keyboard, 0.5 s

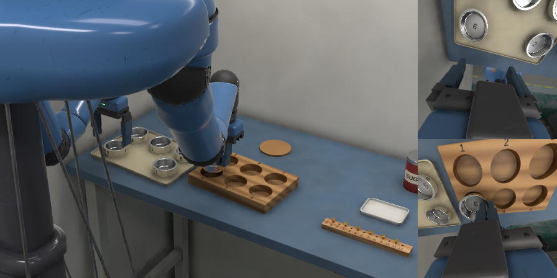R 39 950 1608, 0 100 0, 85 0 -53, 8. L -268 922 1694, 0 100 0, 85 0 -53, 94. Camera 1027, 0 48 88, 100 0 0

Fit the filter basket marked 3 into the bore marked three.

R> d93 r11 s19 k2 l3 x8
